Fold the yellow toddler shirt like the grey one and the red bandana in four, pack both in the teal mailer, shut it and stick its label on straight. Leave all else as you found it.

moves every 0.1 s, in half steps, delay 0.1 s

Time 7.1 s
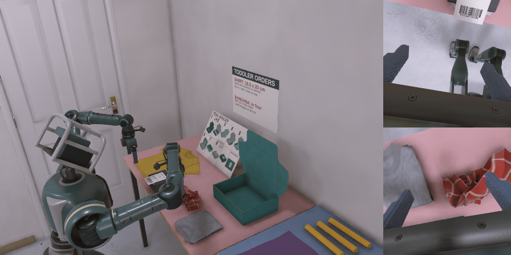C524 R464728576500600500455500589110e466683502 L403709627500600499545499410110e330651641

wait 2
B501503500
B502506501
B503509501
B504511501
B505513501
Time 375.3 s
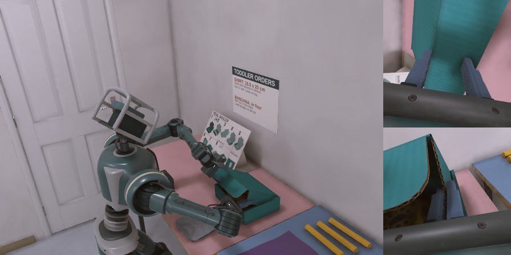C524 R551735554591500542542507409003e518693470 L524718581552581527428559463047e466672636

hold
hold
hold
hold
R500500500501500502520
hold
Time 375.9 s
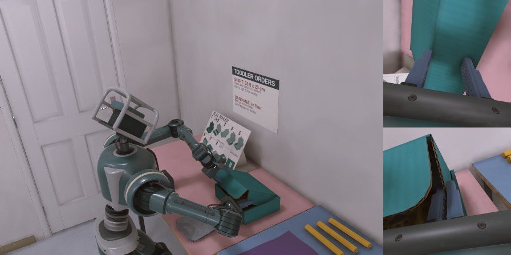C524 R551735554591500542542508409004e518693470 L525719581552581527428559463047e466672636

hold
hold
R500500500
R494500494499500503500
R484500484498498505500
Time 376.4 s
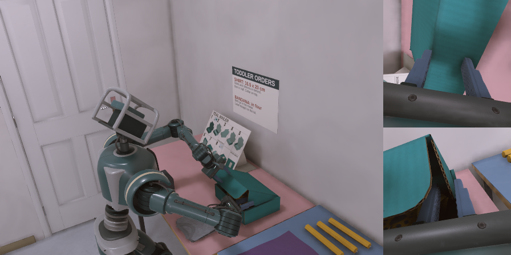C524 R551735554591501542542508409023e518693470 L525719581552581527428559463047e466672636

R479498478498496505500e484498467
R479494478496498506500
R482494479496498508500
R486494479496496508503e480492461
R492490477493496509500
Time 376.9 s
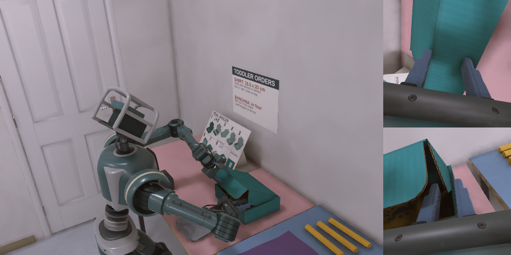C524 R546734548589508544543508410023e513691460 L525719581552581527428559463047e466672636

R498486477491496512500
R502480476489494512500
R505476473486494515500
R505472473484494516500
R506468475484494516504
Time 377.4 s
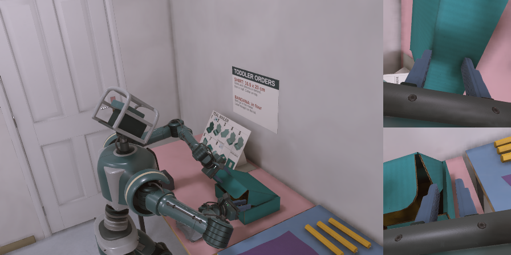C524 R546730542586522546547504412026e507685449 L525719581552581527428559463047e466672636

R505470479486494515500
R506472487487494517506
R510478499486494520500
R515480507486494520505
R526482514488494519500
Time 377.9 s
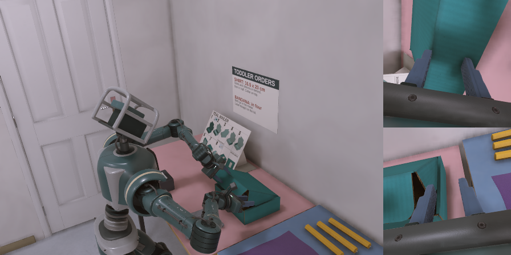C524 R548722538577543547552500415040e498677440 L525719581552581527428559463047e466672636

R536484517488494519506
R542486523486494522500
R547486526486494522506
R550488527486494520500e535458545
R548492528488494519507e533454550
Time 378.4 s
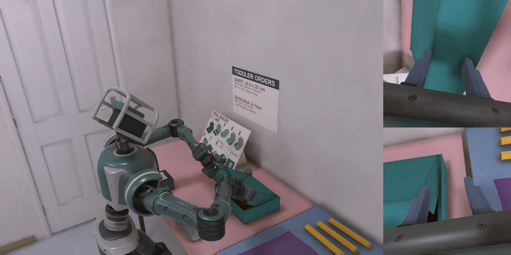C524 R558718543566561545556500417053e504671446 L525719581552581527428559463047e466672636

R544496529488496519500e531460553
R542500530490500519507
R537506538491502516500
R532516548490502514508
R529522558490504514500
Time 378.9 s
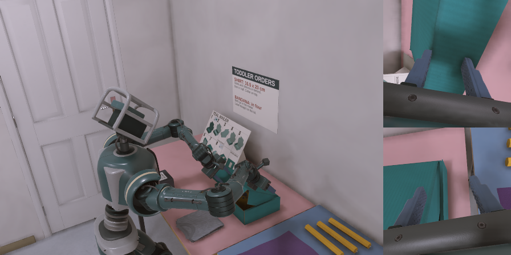C524 R571718553552577538558501419071e515661466 L525719581552581527428559463047e466672636

R526526563492504513507
R521528567491504512500
R520530569491504512507
R518530568491504512500
R514530565491504512503
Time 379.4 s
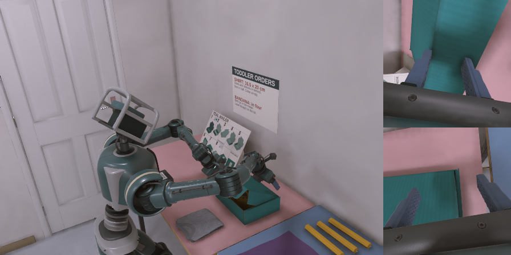C524 R577725571543586529555501417089e522662491 L525719581552581527428559462047e466672636

R513530566493506511500e505516592
R511532566494508508504
R508532569496508508500
R505534568496508508503
R503532556496510506500
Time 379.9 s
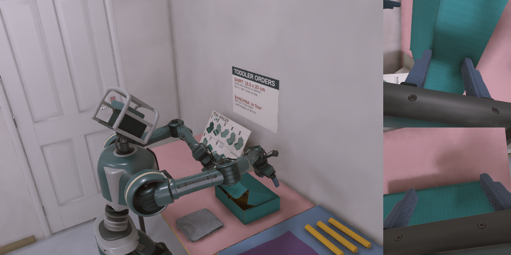C524 R580734590536591521550501413099e522670517 L525719581552581527428559462047e466672636

R502532542496510506500
R502528523
R501528508501502502500
R502526499
R499524498
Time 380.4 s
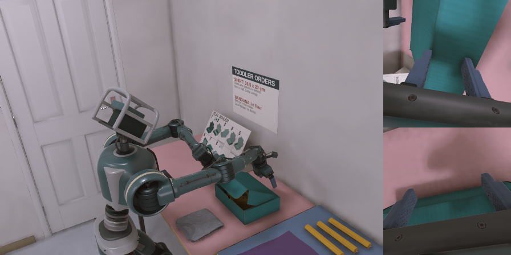C524 R580742597533593517545501411099e519676528 L525719581552581527428559462047e466672636

R495522498
R494522496
R497514497
hold
R500500500
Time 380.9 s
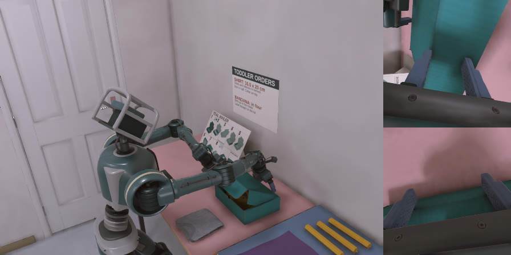C524 R579748597533593518545501411099e520679527 L525719581552581527428559463047e466672636

hold
L500500500500500500503
L501502502501500497503
L504504505502500495500
L506506506502500495500
L506506506504502492500
L506508504506502492500
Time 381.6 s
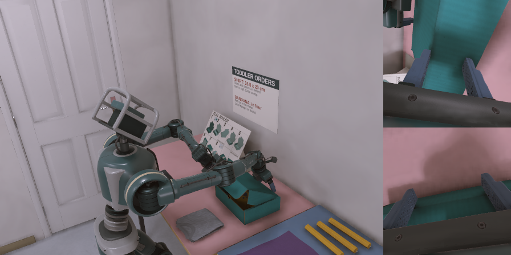C524 R579748597533593518545501411099e520679527 L526720582555579528430562464050e466673636

L506508504506502492500
L506508504503500490500
L506508506503500490500
L506508506505500490500
L508510504507500489500
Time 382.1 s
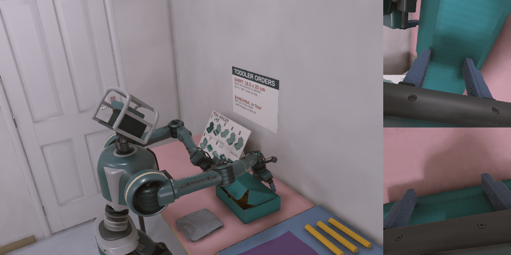C524 R579747597533593518545501411099e520679527 L527722583562572531436569467050e466674637

L508512504506500492500
L508512506506500492500
R496504501498500501500 L511512507505500490500
L511512507505500490500
L511514507506498492500
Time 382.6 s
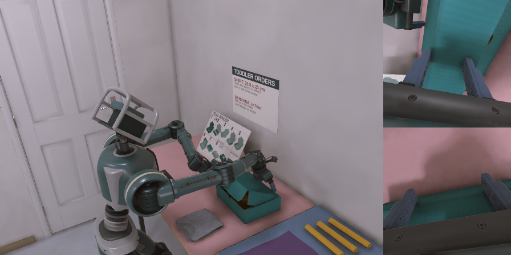C524 R580747597534592518544501410099e519679527 L528723583568565533442576471050e466674636

L511514507506498492500
L513512508506498492500
L513512508506500492500
L512514509506500492500
L512518509506498494500
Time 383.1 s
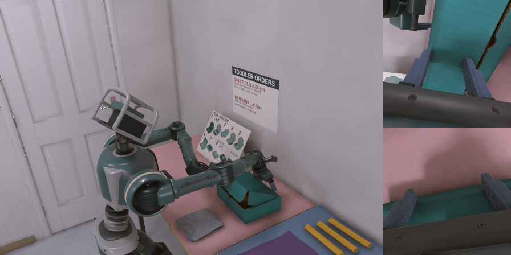C524 R580747597534592517544500410099e519679527 L528724583575556536450583474050e467676634

L511518507504498494500
L511520507504498494500
L509520507505500496500
L509520507503500497500
L511516507
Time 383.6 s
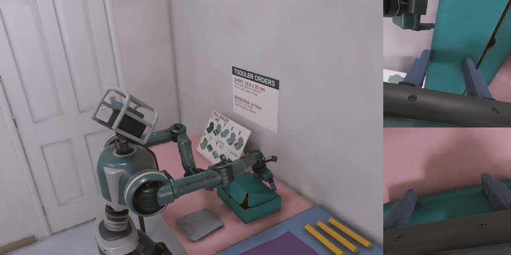C524 R580746597535592517544500410099e519679527 L528727583579548539457588478050e468678632

L512512509501498502500
hold
hold
hold
L506506506503498497500
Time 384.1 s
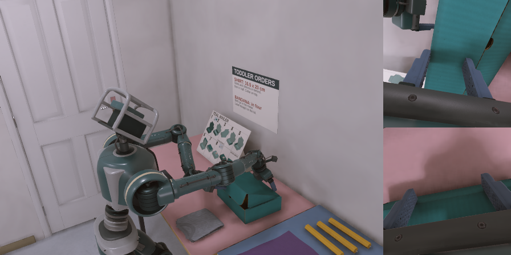C524 R580746597535592517544500410099e519679527 L528728583580546539459589479049e468679632

L501502504505500490500e502496495
L496500501507500489500
L493496498507500489510
L497496497504500492500
L500496500502500495500
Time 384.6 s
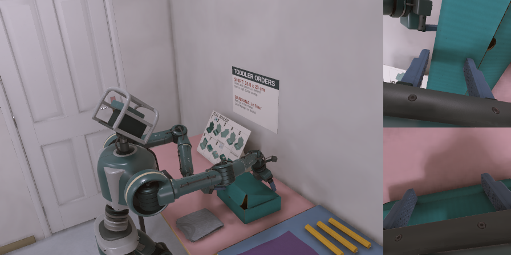C524 R580747597534593517544501410099e519679527 L526727583584537541467593484060e469678630

L503496501
L503496501501500497500
L505496502501500497500
L505498502501500497500
L508500504
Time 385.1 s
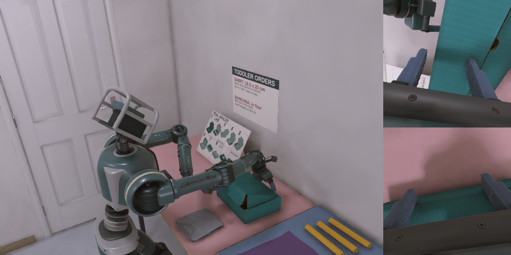C524 R580747597534593517544501410099e519679527 L527726583585534541469594485060e469678629

L510502505499500503500
L510504505
L511504507499498503500
L511504507498498505500
L513504506498500505500
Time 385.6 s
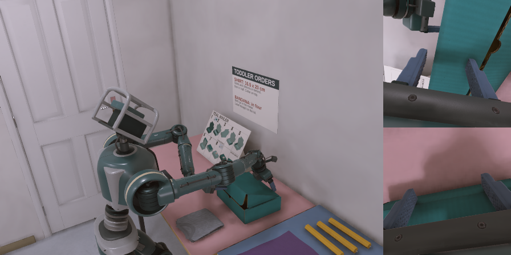C524 R580747597534593517544501410099e519679527 L528727584584537541467593484060e469678630

L513504508498500505500
L512504509
L508502506
L506500504500500500500
L505500502
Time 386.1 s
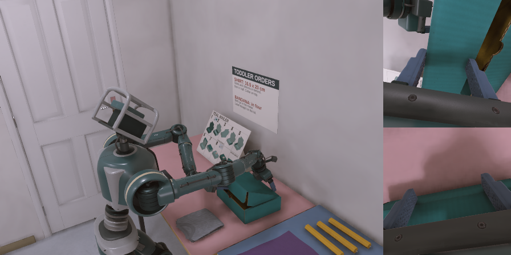C524 R580747597534593517544501410099e519679527 L530728584582540540464592482060e469678631

hold
hold
L503502503499500503495
L505504502498500505500
L505506502498500505495
L506506504498500505500
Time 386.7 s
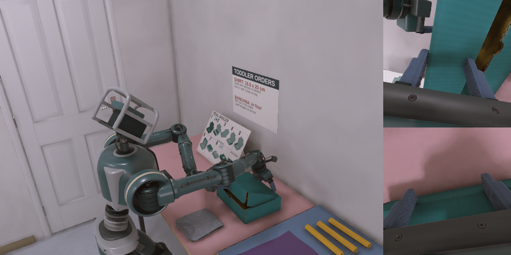C524 R580747597534593517544501410099e519679527 L531728585581543539461590481052e468678632

L506506504496500506500
L506506504496500506495
L506508504
L503508503
L503508503
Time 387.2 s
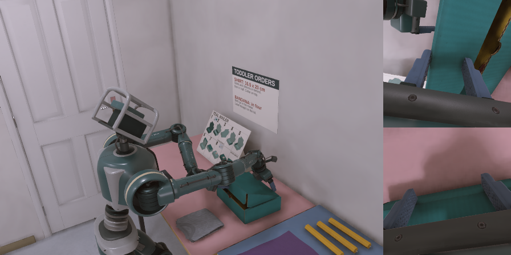C524 R580747597534593517544501410099e519679527 L531729585580547538458588479048e468678633

L503508503501500502500
L503508501
L501508502500498500495
L501510502498500501500
L501510502499500503500
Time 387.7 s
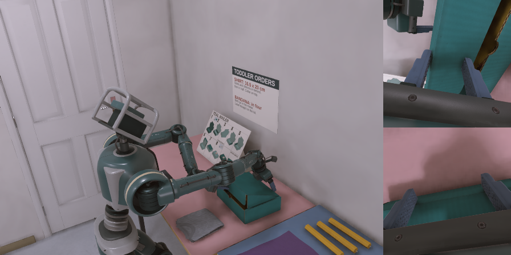C524 R580747597534593517544501410099e519679527 L531730585579547538457588479047e468679633

L501510502
L503512501499500503500e503500497
L503512501498500505500
L501510502
L501510502498500505497
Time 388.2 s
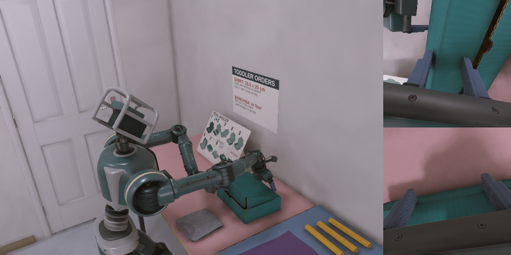C524 R580747597534593517544501410099e519679527 L530733584578550537455586478043e468680633

L501510504498500505500
L503506503
hold
hold
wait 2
L501504502496498508505
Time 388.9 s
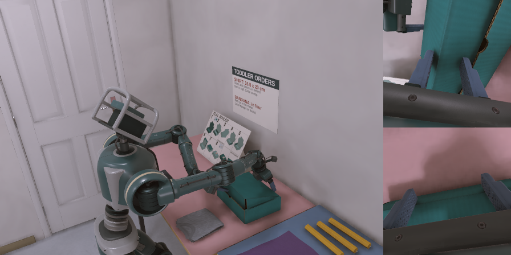C524 R580747597534593517544501410099e519679527 L530734584577552536453585477041e468680633

L500506500494498513500
L498504501492500513500
L497504499492500513500
L497504499493500515500
L497506499495500515503
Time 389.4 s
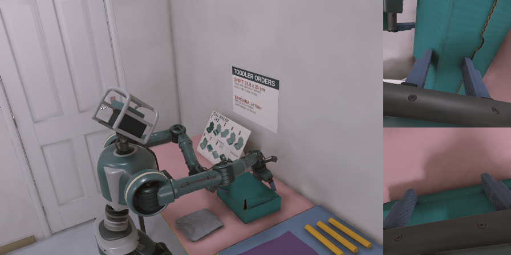C524 R580747597534593517544501410099e519679527 L529735584570563534444578472046e467680635

L496508499494500513500
R497506499 L495510498492500513500
L495510498492500513500
L495510498494500513500
L495512498494500513500
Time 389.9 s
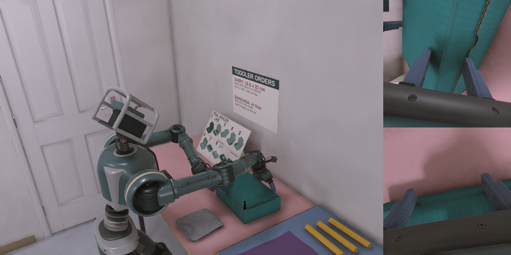C524 R579747597533593517544501410099e520679527 L528737583561574529434568468049e466681636

L497510497494500513500
L497512499495500510500
L497514499496500508500
L497516499496500508500
L497514499496500508500
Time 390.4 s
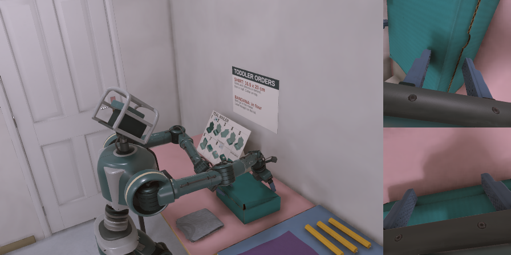C524 R579747597533593517545501410099e519679527 L527740583554580526428560465049e466682637

L497514499496500508500e500500500
L497514499496500508500
L500512500
L500512500499500503500
L500510500
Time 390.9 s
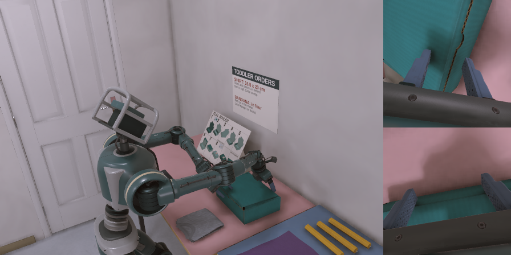C524 R579747597533593517545501410099e519679527 L526743583550583524425556464049e466683636

L500508500
L500510500
L500510500499500503500
L500510500
L500508500
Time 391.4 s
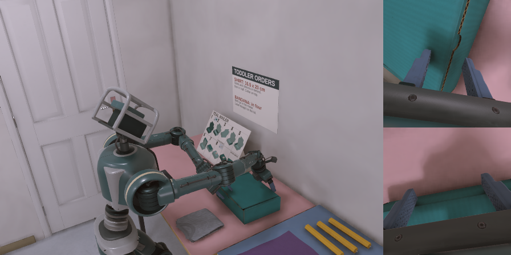C524 R579747597533593517545501410099e519679527 L526745582549584524425555464049e466684636

L500506500
hold
hold
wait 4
R500498500e499492503 L500498500
R500488500e499480503 L500488500
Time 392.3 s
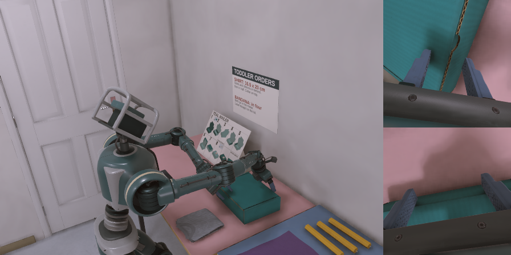C524 R579747597533593517545501411099e519678527 L526745582549584524425555464049e466684636

R500470500e500468500 L500472500e500472500
R500456500e500458500 L500458500e498460501
R502446499e500450500 L500446500e498450501
R502440499e499446498 L500440500e498446501
R500448500e501450497 L500446500e501450502
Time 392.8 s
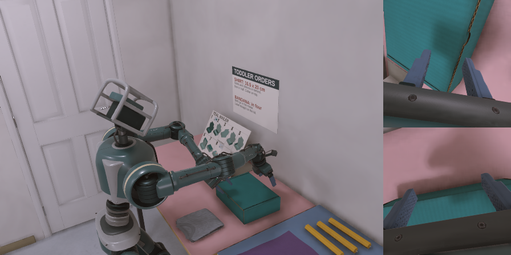C524 R579735597533593517545500411099e519666527 L526733582549584524425555464049e466673636

R500454500e500456500 L501454502e500456500
R500464500e500464500 L501464502e500464500
R500468500e500466500 L502468499e500468500
R500468500e500466500 L502468499e500468500
R500464500e500464500 L500466500e500464500
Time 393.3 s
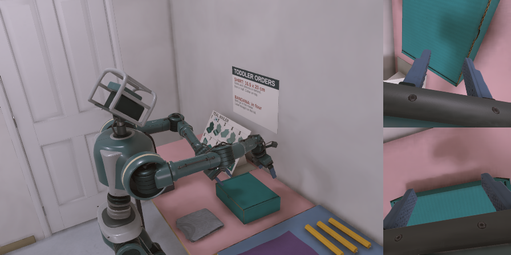C524 R579725597533593517545500411099e519658527 L526723583549584524424554464049e466664636

R500470500e500468500 L500470500e500466500
R500482500e499476503 L500482500e499474498
Re500490500 Le501488497
hold
hold
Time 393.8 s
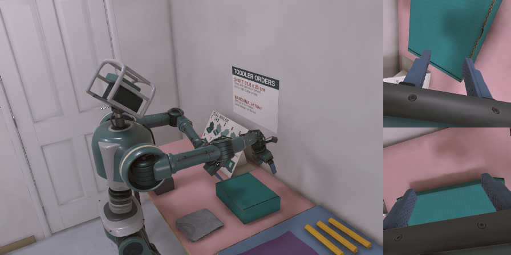C524 R579721597533593517545500411099e519651527 L526719583549584524425555464049e466657636

hold
hold
R497502497502500499495 L495500504501504496500
R494504494501500497500 L490500508503506490500
R491504493501500496495 L487500511504508486500
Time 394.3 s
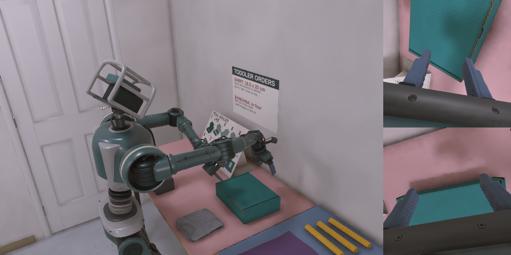C524 R578721596534592518545501411094e520650525 L525718583553582523426557466049e465657638

R487502494502500495500 L485500512504510486497
R486504490502502495495 L484500510504510486500
R486506490 L482500509504510486500
R486506490501500497495 L481500511505510485500
R486504490502500495500 L479500512505510483500
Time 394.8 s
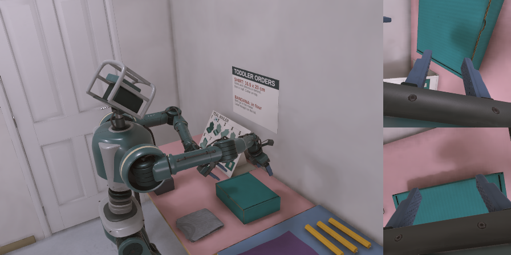C524 R574722594538591519544500410079e522647520 L521718586566573520432569475046e462657644

R485504488502500495495 L476500511505510483500
R483506489502500495500e503484484 L474500511505510483500
R486506490502502495495 L473500514505510483500
R487506492 L471500514505512483497
R487506492501500497495 L469502513504512482500
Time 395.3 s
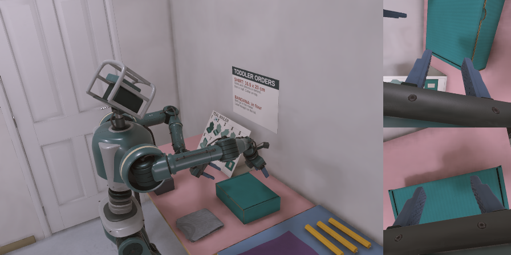C524 R571723591542588520543500410069e523644516 L514718589577561516441579484046e458658649

R488504491502500495500 L468502511506512481500
R488504491502500495495 L466500512506512481500
R489504493 L464500513506512481500e481506519
R494502496500500500495 L463500515504512482500
L463500515502514480497e463520532
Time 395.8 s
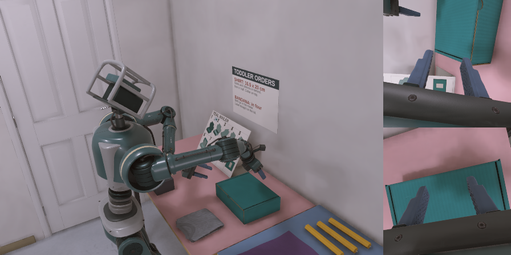C524 R568724589545587522544500410054e523643512 L504718593589544508456590495043e451661657

R500500500500500500495 L458502513502514480500e450538539
L454500514500514481500e438540541
R498500501500500500495 L450500514499516479500e422542544
L445500513499516479500e409544543
R500502500500500500495 L443500514499516479500e401538539
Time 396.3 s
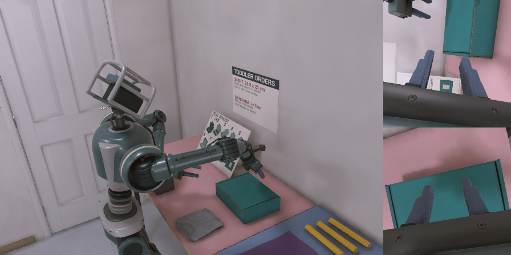C524 R568724589545587522544500410044e523643512 L490719597596527495473596500040e432672668

L443500514498516477497e395532533
R500500500500500500495 L441500512498516477500e395524527
L439500509499514479500e397520520
R500500500500500500495 L441500506500512483500e402514511
L440500504500510489500e411506506
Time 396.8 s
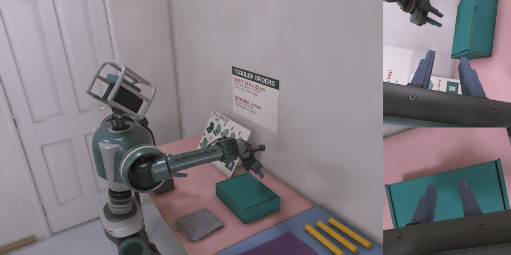C524 R568725589545587522544500410030e523643512 L476719600598510483490600501037e409677674

R500500500500500500495 L437500501500506494500e418502502
L434500498498504494497e421500498
R500498500500500500495 L432502499498504494500e426496494
L434504498499504496500e432492494
R500500500500500500495 L435504497501504496500e438490492
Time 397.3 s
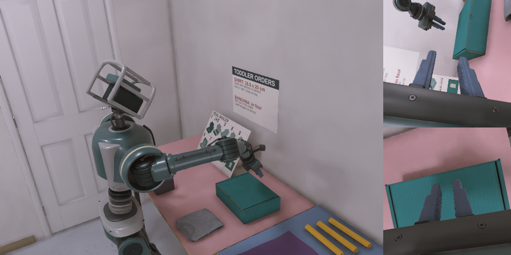C524 R568725589545587522544500410019e523643512 L456720600597504477496600500034e383677674

L434504498501506496500e448486491
R500500500500500500496 L434506500499504496500e458484494
L439508500499502496500e466488495
R500500500500500500497 L440510504499496496500e474498492
L438514505499490498500
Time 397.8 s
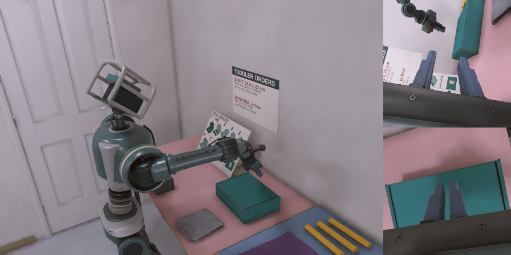C524 R568724589545587522544500410002e523643512 L438722600597500476500600500034e371675672

R500500500500500500497 L438518505500486500500
L439524507500486500500e485522486
L444526509500488500500
L449528512500488500500
L457528517500486500500
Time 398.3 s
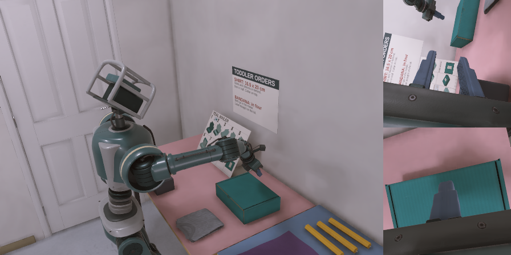C524 R568724589545587522544500410000e523643512 L422728603599500488500600499034e368680668

L466528523500486500500
L476528528500486500500
L481528530500484500500
L483528531500484500500
L483528531500484500500
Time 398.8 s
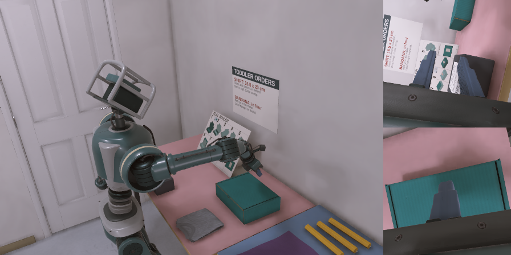C524 R568724589545587522544500410000e523643512 L414736610600500502500600499034e367686665

L484528533503484501500e487512488
L484528533501484502500
L483528531500486500500
L485526529500488500500
L491514518500492500500
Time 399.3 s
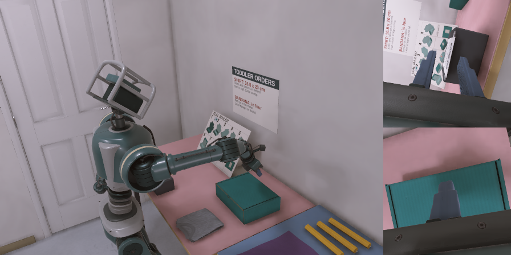C524 R568724589545587522544500410000e523643512 L410743619599500516500600500034e365689662

hold
L500500500
hold
L500500500500500500497
L507500502
L514500504
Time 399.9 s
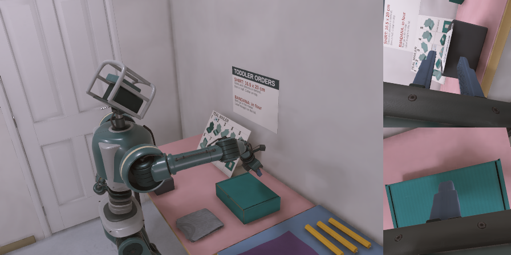C524 R568724589545587522544500410000e523643512 L410744619599500517500600500031e365689662

L519502506500500500497
L520502508500500500495
L522500509
L522500507
L522500507
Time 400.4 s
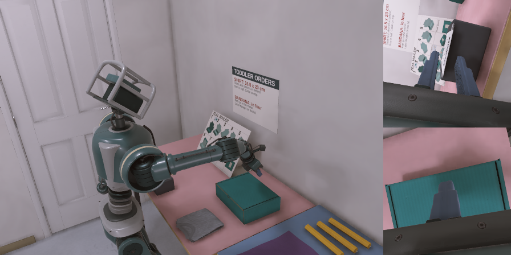C524 R568724589545587522544500410000e523643512 L415744621599500517500600500026e367688663

L522502507500500500496
L519502506
L515500505
L508500504
hold
